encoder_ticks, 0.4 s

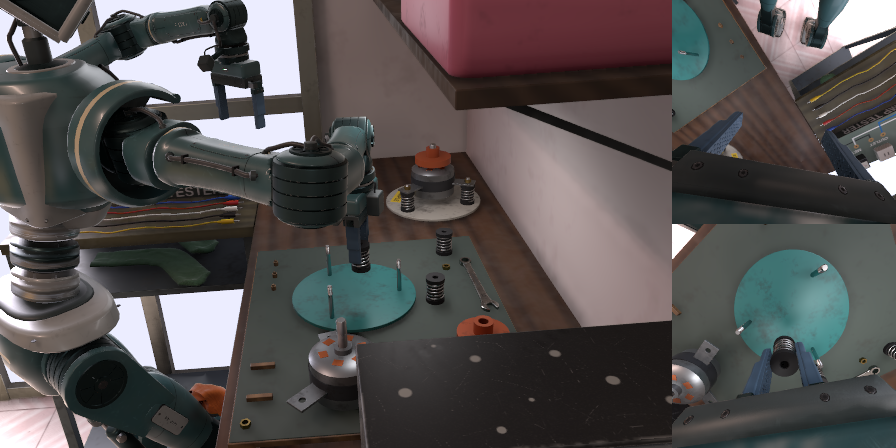R joints 99 87 -107 124 -95 83 -76, 334 -377 925, 0 -1 -100, 92 39 0, 31. L joints 103 17 -84 95 -77 99 -100, 416 14 1082, 0 0 -100, 0 100 0, 110. Torso joints 398. Base. Camera -383 -1043 1455, 64 64 -44, 68 -73 -6
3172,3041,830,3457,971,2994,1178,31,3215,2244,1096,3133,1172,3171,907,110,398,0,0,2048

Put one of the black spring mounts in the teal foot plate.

3203,2865,830,3471,1016,2989,1355,21,3214,2245,1095,3134,1171,3170,907,110,399,0,0,2048
